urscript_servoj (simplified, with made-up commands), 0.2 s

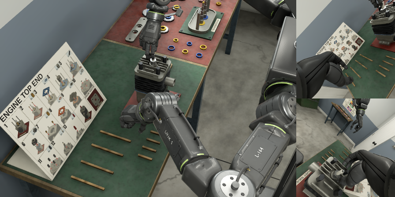R joints 101 33 -100 85 127 -60 -50, 532 -50 1077, 0 0 -100, -5 100 0, 33, tips 13 16 104, 20 62 105, 5 62 105, -8 33 56, -18 33 50. L joints 124 82 -120 128 75 -59 36, 453 288 1071, 0 0 -100, -96 26 0, 14, tips 13 -20 105, 13 -58 106, 5 -36 62, -8 -34 56, -18 -33 50. Torso joints 760. Base. Camera 150 930 1954, 26 -63 -73, -92 -38 1
right: servoj([1.7650, 0.5768, -1.7521, 1.4799, 2.2168, -1.0547, -0.8813])
right: rq_move(151)
right: set_thumb([0.013, 0.016, 0.104])
right: set_index([0.020, 0.062, 0.105])
right: set_middle([0.005, 0.062, 0.105])
right: set_ring([-0.008, 0.033, 0.056])
right: set_little([-0.018, 0.033, 0.050])
left: servoj([2.1578, 1.4337, -2.0878, 2.2426, 1.3101, -1.0244, 0.6248])
left: rq_move(210)
left: set_thumb([0.013, -0.020, 0.105])
left: set_index([0.013, -0.058, 0.106])
left: set_middle([0.005, -0.036, 0.062])
left: set_ring([-0.008, -0.034, 0.056])
left: set_little([-0.018, -0.033, 0.050])
set_torso([0.760])
set_base([0.000, 0.000, 0.0000])

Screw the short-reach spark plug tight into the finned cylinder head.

right: servoj([1.7674, 0.5811, -1.7573, 1.4911, 2.2088, -1.0413, -0.8592])
right: rq_move(150)
right: set_thumb([0.012, 0.016, 0.105])
right: set_ring([-0.009, 0.034, 0.056])
left: set_thumb([0.013, -0.021, 0.105])
left: set_ring([-0.008, -0.034, 0.055])
left: set_little([-0.017, -0.033, 0.050])
set_base([0.000, 0.000, -0.0001])
